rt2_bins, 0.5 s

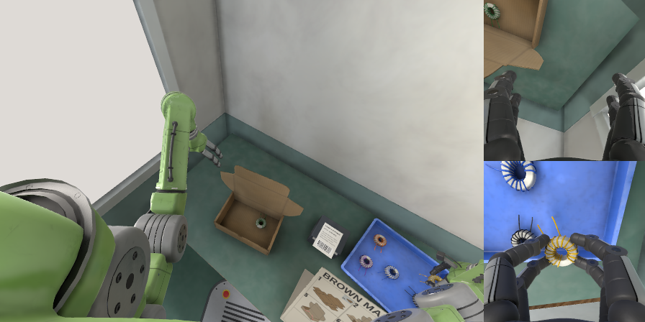R 359 -627 846, 0 -1 -100, 85 -53 1, 27, tips 18 -27 145, 18 16 145, -18 20 144, -18 -28 146. L 488 283 1088, 13 1 -99, -13 99 -1, 126, tips 19 74 147, 18 -74 147, -18 -74 147, -18 74 147. Base. Camera 104 17 1667, 57 16 -81, 26 -96 0

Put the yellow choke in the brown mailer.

0 128 128 129 128 128 128 232 127 134 124 128 121 120 128 120 121 128 136 120 128 128 128 128 128 128 0 128 128 128 128 128 128 128 128 128 128 128 128 128 128 128
